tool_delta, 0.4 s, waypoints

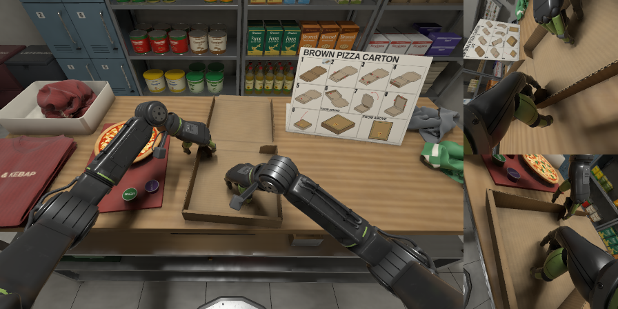R 18 560 334, 0 100 0, -65 0 76, 36, tips 15 12 124, 15 81 125, 6 44 74, -10 40 66, -21 39 60. L -105 539 490, -1 97 26, -100 1 -8, 46, tips 15 -5 125, 15 -89 125, 6 -44 74, -10 -41 66, -22 -39 59. Base. Head 0 49. Camera 577, 0 75 66, 100 0 0

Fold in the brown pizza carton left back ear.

R500499509500500500485t501507500i499499501m500500500r500500500l500500500 L497497501494505476494t500494500i500501500m500500500r500500499l500500500 B500500500 E501499
